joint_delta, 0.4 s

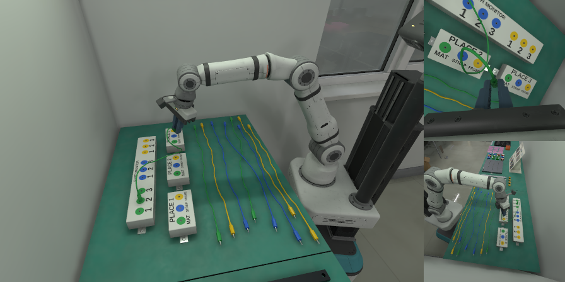R joints -15 25 69 -12 71 -34, 683 118 963, 30 -12 -95, 73 -62 31, 12. Torso joints 247. Base. Camera 471 822 1424, 9 -81 -59, -99 -10 -1

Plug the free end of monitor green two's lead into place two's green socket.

R458461579547372669489
